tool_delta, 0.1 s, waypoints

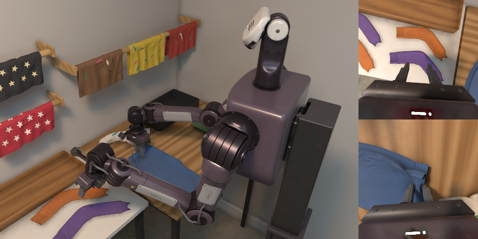R -157 1007 1246, 8 99 -7, -79 11 61, 21. L -301 861 864, -36 91 22, 52 0 86, 46. Base. Camera 1822, 1 54 84, 100 -3 0

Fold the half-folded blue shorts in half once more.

R500493505500499500486 L501500500500500500500 B501500500
